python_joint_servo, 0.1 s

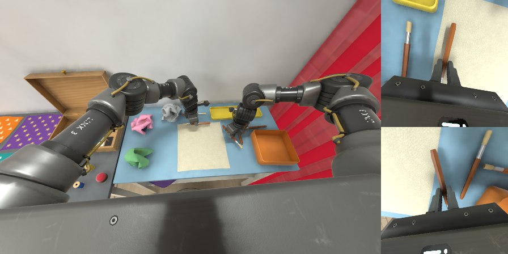R joints 79 39 -106 107 -71 -15 131, 451 -273 54, 0 0 -100, 42 -91 0, 13. L joints 80 -11 -114 52 -54 11 67, 562 -79 47, 0 -22 -97, -100 3 0, 13. Torso joints 765. Base. Head -5 57. Camera 120 -6 688, 54 -5 -84, -9 -100 0
right.servo_j([1.372, 0.686, -1.844, 1.870, -1.233, -0.262, 2.293])
right.gripper.move(0.013)
left.servo_j([1.400, -0.197, -1.996, 0.911, -0.949, 0.189, 1.169])
left.gripper.move(0.013)
torso.move(0.765)
base.move(0.000, 0.000, 0.000)
head.move(-0.086, 0.995)

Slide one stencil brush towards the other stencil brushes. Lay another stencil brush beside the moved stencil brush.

right.servo_j([1.381, 0.679, -1.852, 1.869, -1.230, -0.256, 2.143])
right.gripper.move(0.009)
left.servo_j([1.398, -0.169, -1.959, 1.034, -0.964, 0.109, 1.232])
left.gripper.move(0.009)
head.move(-0.083, 0.996)
